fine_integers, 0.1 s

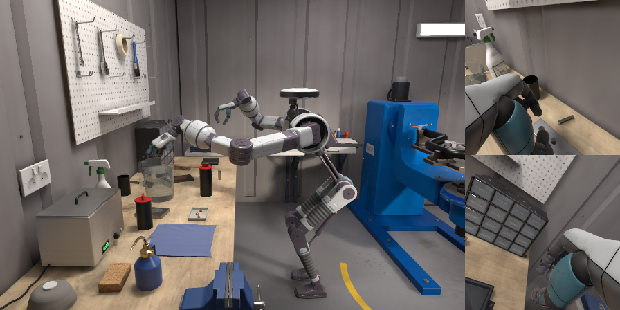R 642 -273 1172, 26 -6 -96, 95 -17 27, 26, tips 22 35 154, 30 81 155, 6 81 154. L 995 283 1033, 39 -20 -90, -45 -89 1, 16, tips 24 -33 133, 26 -84 135, 8 -54 93. Base. Camera 452 2060 1472, 5 -97 -23, -100 -4 -1
64247,-27271,117236,22433,18660,2394,2595,2162,3510,15361,3011,8139,15485,605,8149,15448,99455,28313,103334,28775,-6840,6627,1583,2418,-3276,13311,2579,-8395,13537,826,-5404,9313,0,0,0

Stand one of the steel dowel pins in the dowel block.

64226,-27270,117233,22438,18668,2405,2578,2182,3601,15309,3005,8151,15504,608,8171,15456,102897,29510,99334,28957,-6351,6671,1578,2401,-3232,13361,2578,-8409,13544,827,-5405,9325,0,-16,-2
